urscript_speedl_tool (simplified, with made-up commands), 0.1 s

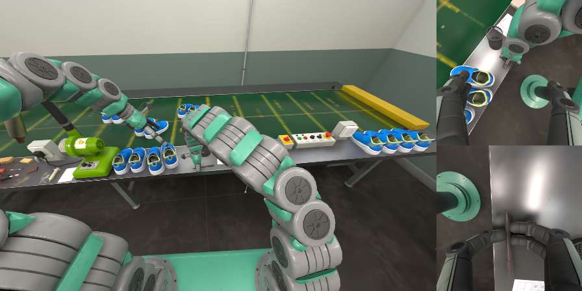R -122 718 550, 0 100 0, -20 0 98, 3, tips 0 -12 128, 12 8 130, -12 8 130. L -258 411 495, 46 86 21, 56 -10 -82, 126, tips 0 75 145, 12 -74 147, -12 -74 147. Camera 1496, 0 69 72, 100 0 0

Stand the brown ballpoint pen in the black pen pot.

right: speedl(in_tool([-0.002, -0.015, -0.057, 0.00, 0.00, 0.00]), a=5)
right: rq_move(255)
right: set_thumb([0.000, 0.000, 0.000])
right: set_index([0.000, 0.000, 0.000])
right: set_middle([0.000, 0.000, 0.000])
left: speedl(in_tool([0.000, 0.000, 0.000, 0.00, 0.00, 0.00]), a=5)
left: rq_move(0)
left: set_thumb([0.000, 0.000, 0.000])
left: set_index([0.000, 0.000, 0.000])
left: set_middle([0.000, 0.000, 0.000])
